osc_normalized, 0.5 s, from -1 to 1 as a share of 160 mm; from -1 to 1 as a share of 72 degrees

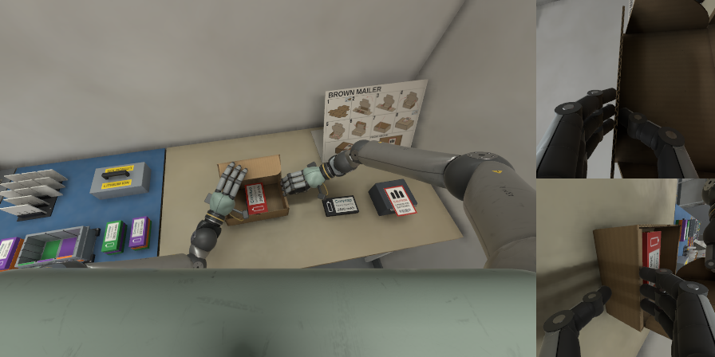R 499 -79 66, -16 79 -59, -12 58 81, 35, tips 0 -27 145, 23 26 146, 0 26 147, -23 26 146. L 496 101 197, 89 -40 21, 26 7 -96, 1, tips 0 -2 139, 23 -19 149, 0 -20 150, -23 -21 151. Base. Head 0 60. Camera 118 0 813, 50 0 -87, 0 -100 0

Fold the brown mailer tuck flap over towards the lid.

[0.000, -0.002, 0.008, 0.000, 0.000, 0.000, 0.68, 0.000, 0.000, 0.000, 0.000, 0.000, 0.000, 0.000, 0.000, 0.000, 0.000, 0.000, 0.000, -0.076, -0.025, 0.258, -0.099, 0.476, -0.004, 0.79, 0.000, 0.087, 0.015, 0.000, -0.045, -0.007, 0.000, -0.038, -0.009, 0.000, -0.033, -0.009, 0.000, 0.000, 0.000, 0.000, 0.000]
